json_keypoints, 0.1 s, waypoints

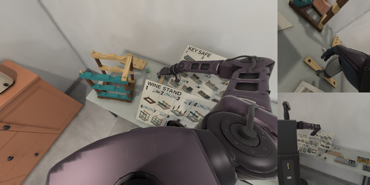R 485 -295 53, 9 -7 -99, 61 79 0, 38, tips 13 14 105, 20 64 106, 5 65 105, -8 34 55, -18 33 50. Base. Camera 113 -18 642, 44 -10 -89, -23 -97 0
{"arm": {"points": [474.2, -286.4, 172.5, 467.2, -318.3, 53.4, 502.6, -272.1, 53.1], "thumb": [12.8, 13.8, 104.6], "index": [19.8, 64.5, 105.8], "middle": [5.0, 64.7, 105.0], "ring": [-8.2, 34.2, 55.4], "little": [-17.9, 32.6, 49.9]}, "base": [0.0, 0.0, 0.000]}

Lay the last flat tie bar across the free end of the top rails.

{"arm": {"points": [474.5, -286.4, 167.5, 467.5, -318.9, 48.4, 503.6, -271.9, 48.2], "thumb": [12.5, 13.0, 104.1], "index": [19.8, 65.1, 105.4], "middle": [5.0, 64.9, 105.0], "little": [-17.7, 32.6, 50.0]}, "base": [0.1, 0.1, 0.000]}
